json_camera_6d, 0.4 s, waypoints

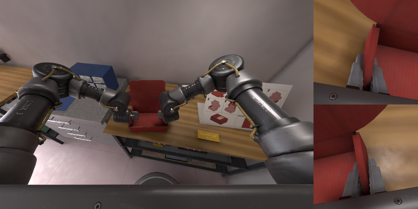R 61 70 710, -1 11 99, 100 -1 1, 12. L -164 77 708, -1 12 99, 100 -1 1, 9. Base. Head 0 50. Camera 628, 0 -64 -77
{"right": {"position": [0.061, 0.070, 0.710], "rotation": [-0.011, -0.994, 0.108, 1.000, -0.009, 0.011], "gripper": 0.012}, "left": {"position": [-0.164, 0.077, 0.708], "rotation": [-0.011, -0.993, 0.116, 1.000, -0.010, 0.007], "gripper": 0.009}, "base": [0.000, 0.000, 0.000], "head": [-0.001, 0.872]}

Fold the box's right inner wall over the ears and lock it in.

{"right": {"position": [0.061, 0.075, 0.717], "rotation": [-0.010, -0.995, 0.102, 1.000, -0.010, 0.009], "gripper": 0.010}, "left": {"position": [-0.164, 0.078, 0.710], "rotation": [-0.005, -0.994, 0.108, 1.000, -0.004, 0.004], "gripper": 0.006}, "base": [0.000, 0.000, 0.000], "head": [-0.001, 0.872]}
